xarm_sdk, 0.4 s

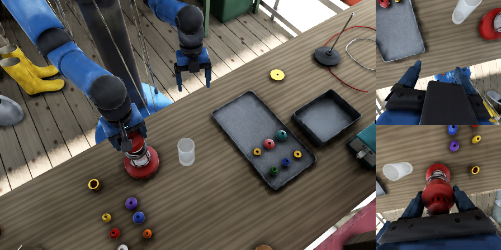R 558 3 198, 0 0 -100, 21 -98 0, 71. L 404 243 163, 26 -3 -96, -16 -99 -1, 84. Base. Camera 931 72 878, -47 13 -87, 30 95 -2
right.set_servo_cartesian([557.5, 3.1, 198.3, -179.9, 0.0, 12.1])
right.set_gripper_position(638)
left.set_servo_cartesian([404.4, 242.9, 162.9, -179.2, -15.3, -9.6])
left.set_gripper_position(760)
base.move(0.0, 0.0, 0.0)

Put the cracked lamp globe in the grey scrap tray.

right.set_servo_cartesian([604.4, -25.1, 238.0, -179.8, 0.0, 7.7])
right.set_gripper_position(559)
left.set_servo_cartesian([455.6, 150.6, 174.0, -179.4, -23.5, -15.3])
base.move(0.0, -0.2, 0.0)
